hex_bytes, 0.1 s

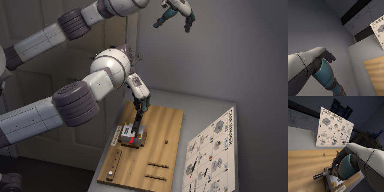R 43 993 1139, 2 100 -1, 58 -2 -82, 4, tips 23 45 153, 34 69 155, 9 69 154. L 166 681 1333, -21 93 30, -97 -16 -21, 119, tips 21 14 152, 30 -130 154, 6 -130 154. Base. Camera 1157, 4 63 78, 100 -6 0

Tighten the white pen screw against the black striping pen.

7FD7FD7FA8057FE80FFFF800800800800800800800800800800800800800800800000800800800800800800800800800800800800
